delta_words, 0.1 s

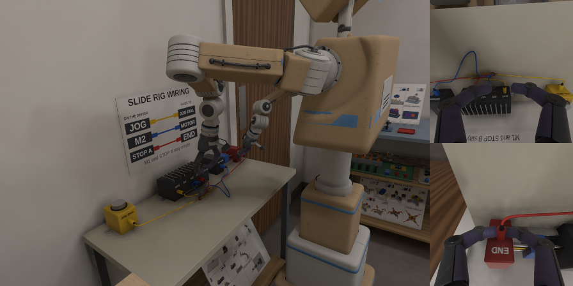R 105 521 1283, -39 87 29, -59 0 -81, 7, tips 0 -13 128, 0 11 129. L -56 388 844, -16 98 12, -62 0 -79, 30, tips 0 23 130, 0 -23 130. Base. Camera 550, -2 32 95, 100 6 0

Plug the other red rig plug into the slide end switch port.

R right 2 up 1 near 1 tipaway 0 close 7t500512493i500479487 L left 1 down 1 away 1 open 1t500501500i500500500 B500500500
